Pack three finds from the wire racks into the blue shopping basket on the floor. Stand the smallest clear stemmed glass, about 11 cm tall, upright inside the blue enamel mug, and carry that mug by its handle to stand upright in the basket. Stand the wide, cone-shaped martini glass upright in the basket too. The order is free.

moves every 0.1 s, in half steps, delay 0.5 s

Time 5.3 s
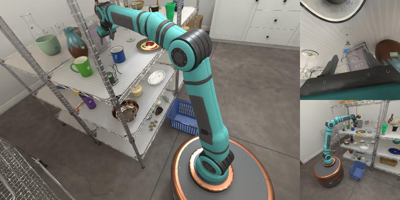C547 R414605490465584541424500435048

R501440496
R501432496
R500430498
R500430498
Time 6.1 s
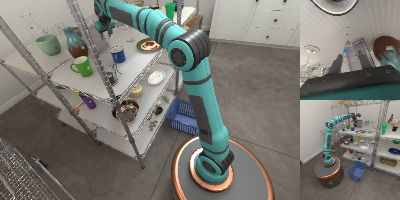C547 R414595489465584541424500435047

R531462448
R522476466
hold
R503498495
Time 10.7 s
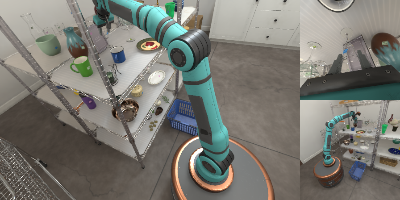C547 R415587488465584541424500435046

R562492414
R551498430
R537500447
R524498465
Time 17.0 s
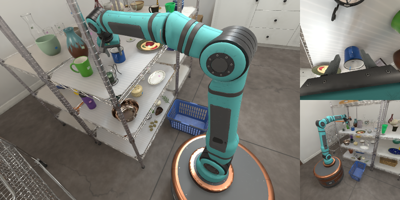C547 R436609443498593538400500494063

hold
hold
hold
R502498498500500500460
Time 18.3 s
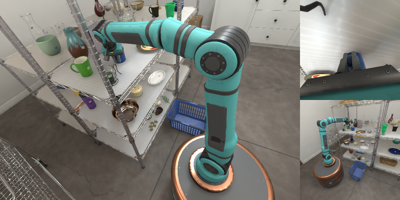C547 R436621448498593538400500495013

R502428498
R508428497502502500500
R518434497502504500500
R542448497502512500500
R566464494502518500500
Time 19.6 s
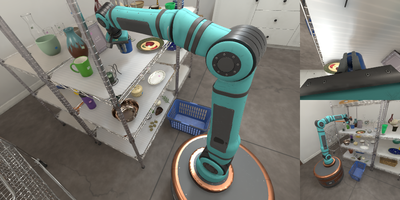C547 R455604448505593537401500513013

R646546499500540498500
R642556499500538498500
R635568503500538498500
R629578504502536498500
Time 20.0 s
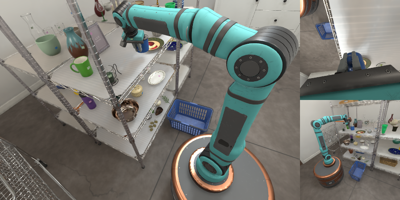C547 R481607447513593535407499537013

R619590507502534498500
R611598509502532498500
R601608511502530498500
R592616512500528498500
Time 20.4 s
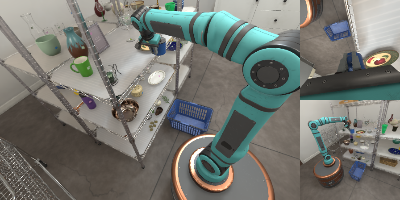C547 R501615447519593531416500554013

R582624514500526498500
R574628517500524498500
R566630517502520498500
R560632518502520500500
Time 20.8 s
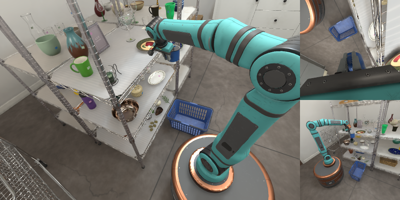C547 R519630449525593528427500568013

R556632517502518500500
R554634517502518500500
R556632517502518498500
R554634517500518498500
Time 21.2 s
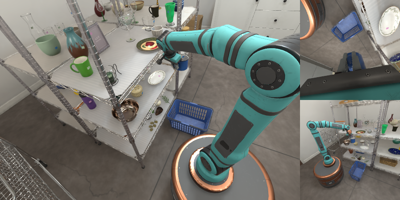C547 R531650452529593523437500577013

R554632519500518498500
R554634519500520500500
R552634521502522500500
R552634521502522500500
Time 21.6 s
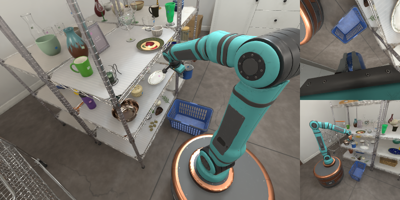C547 R539672455531593521445500583013

R551634522502524498500
R549632524502526498500
R549632524500528498500
R547632526500528500500
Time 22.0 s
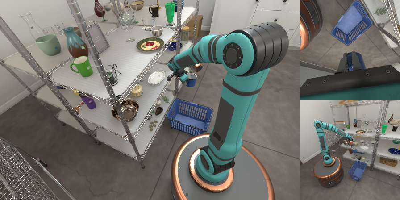C547 R548694458533593517454500589013

R547634526500530500500
R546634529502532500500
R544634529502534498500
R542634531502536498500
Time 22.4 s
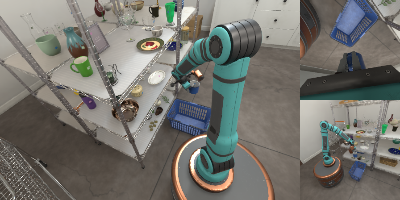C547 R557718463536593512469500595013

R540632533500538498500
R541632535500540500500
R539632536500540500500
R539632536502542500500
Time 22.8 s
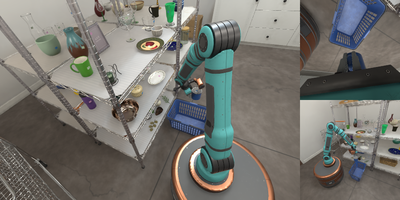C547 R564740467537593505486500599013

R535632537500544498500
R535628537500544498500
R531616535500542498500
R526600532502536500500
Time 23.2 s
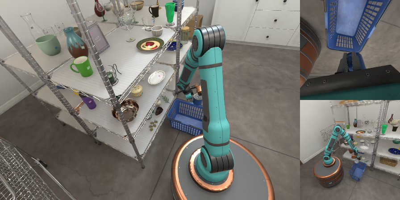C547 R569759473537593498505500600013

R521578525502530500500
R513558518500522500500
R508532513
R505514505
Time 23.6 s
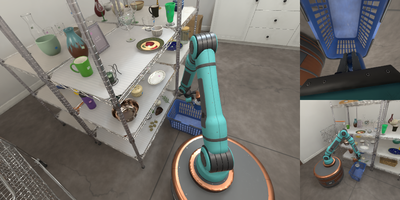C547 R575782479536593488531500595013

hold
hold
hold
R506518497
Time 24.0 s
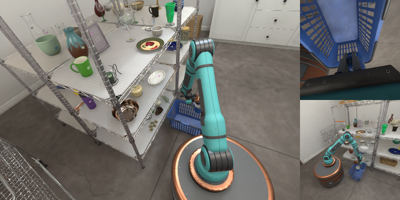C547 R578792482534593484542500591013

R511544496500500498500
R513578496
R514602498
R508622497
R506634499
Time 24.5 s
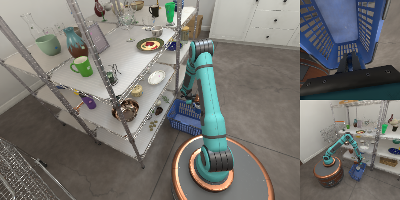C547 R578792482534593484542500591013

R502642498
R502644498
R500644498
R500640498
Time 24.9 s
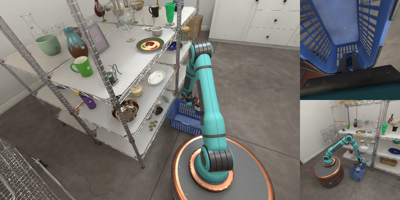C547 R580805482534593484542500591013

R500628500
R500614500
R500590498
R500568500
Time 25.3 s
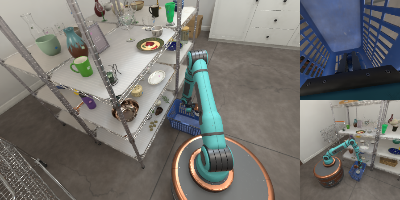C547 R580831482534592483542501591013

R500548500
R500532500
R500520498
hold
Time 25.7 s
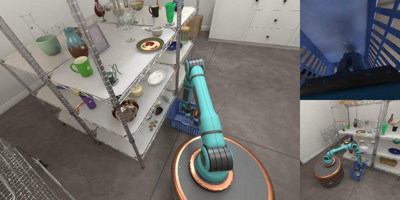C547 R580850482534593483542500591013

hold
hold
R500502500500500502529
hold
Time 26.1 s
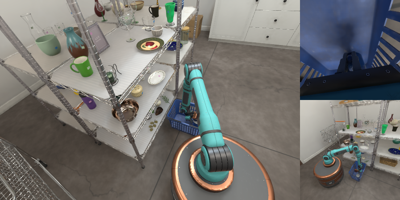C547 R580857482534593484542500591013

hold
hold
R498484500
R494462501
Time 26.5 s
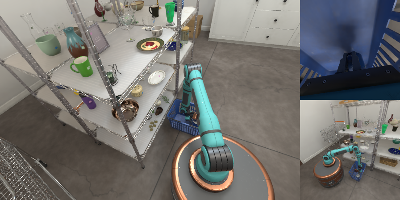C547 R580857482535592483542500591013

R490432504
R487404506
R487382506
R489366506
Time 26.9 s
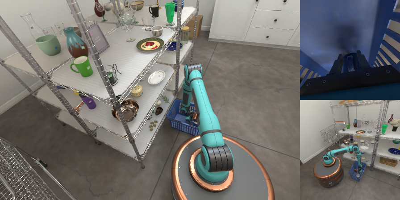C547 R580858482534593484542500591042

R494356501
R498352500
R500350498500502500500
R498350500
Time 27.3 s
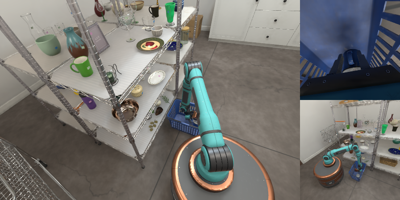C547 R579848482534593484542500591042

R494350501500504502500
R490352502501508504500
R486352502501512508500
R480352503502518510500
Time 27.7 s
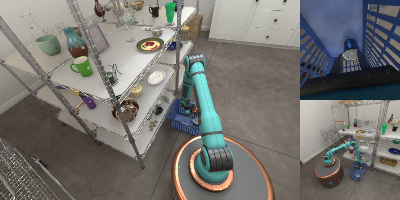C547 R578826483534593484542500591042

R474352505502522514500
R468354506503524516500
R467354506505524515500
R465354506507522517500
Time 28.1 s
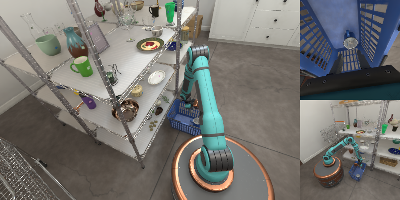C547 R577803483533593484545500589042

R465354508509520517500
R465354508509516517500
R467354506511514514500
R467354506511510514500
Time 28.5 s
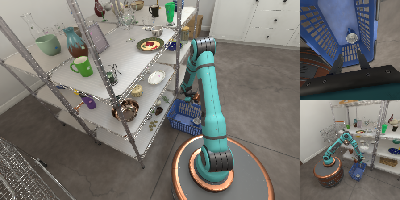C547 R572777484523596482556502583042

R467354506513506514500
R467354506515502514500
R467354506517498513500
R468354506517496513500
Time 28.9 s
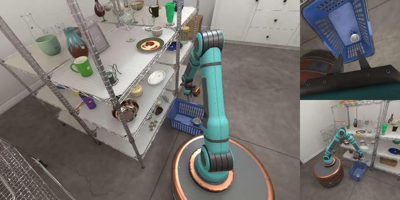C547 R567757486514598484563503578042

R468352506516492511500
R470352503518490511500
R468352504518486511500
R470352501520484511500
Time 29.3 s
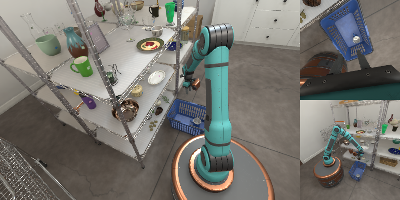C547 R562735487506599491565503576042

R468354502520484509500
R468352504520484509500
R468352504520484509500
R470352503519484507500
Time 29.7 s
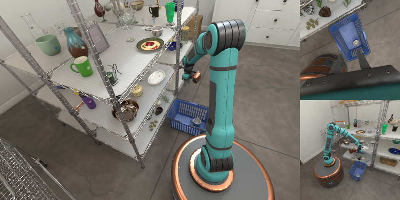C547 R557712488500600500562499578042

R468352502521484506500
R468352504521484506500
R466352504523484504500
R463352507523484504500
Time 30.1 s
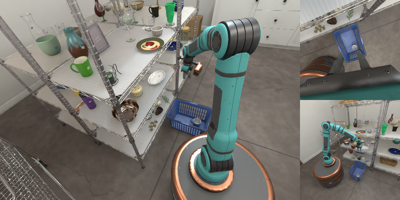C547 R551686489494599512554493584042

R455354508523482502500
R447358511521480502500
R440362515520478500500
R434366520522476500500
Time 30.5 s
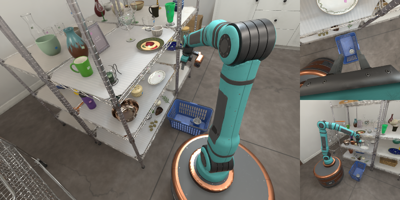C547 R546666489490597521548486587042

R425368521522474498500
R419374524522474496500
R411382528520472497500
R404388531519472495500
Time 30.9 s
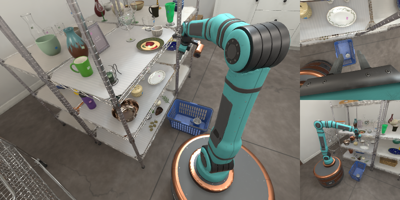C547 R538641491486594532538475589042

R398396534519470493500
R393402537519470493500
R387408540519468491500
R381416541517468491500
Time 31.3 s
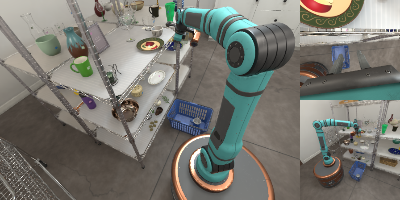C547 R527623495483590539526466590042

R378424544516468489500
R374432545514468489500
R372438547514468489500
R370442547514468489500
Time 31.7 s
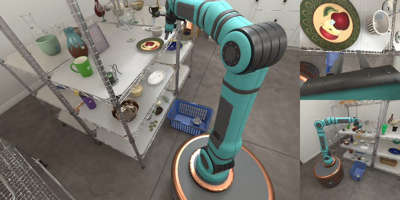C547 R511607500480587545510456589042

R372444547514468489500
R372446547514468489500
R382450543512470490500
R393454539510472490500
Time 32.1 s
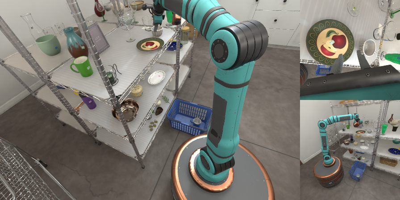C547 R489594509477584548489448585042

R412462532509478492500
R431470524507482495500
R454478514506488497500
hold
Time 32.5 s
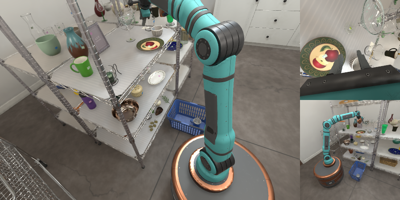C547 R472587516474583550473444579042

R490492502
hold
R500496498
hold
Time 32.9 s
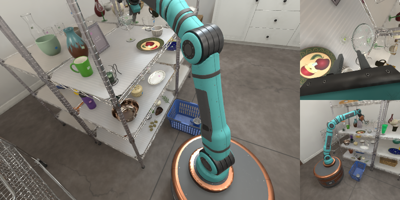C547 R458582521472582550461443572042

hold
hold
R501496496
hold
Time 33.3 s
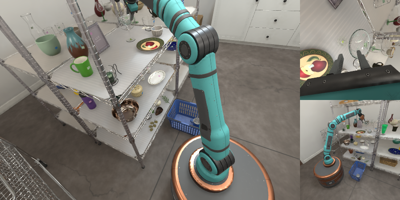C547 R455581522471582550460442571042

hold
R495510505
R488526514
R482544525
R479552528
R480548526
R485538521
R492522512
hold
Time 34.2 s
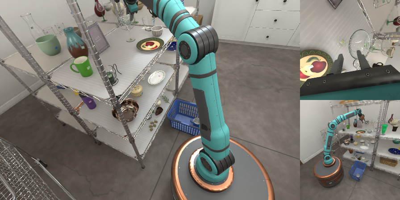C547 R454583523471581550460442571042

hold
hold
hold
R500496498502500500460
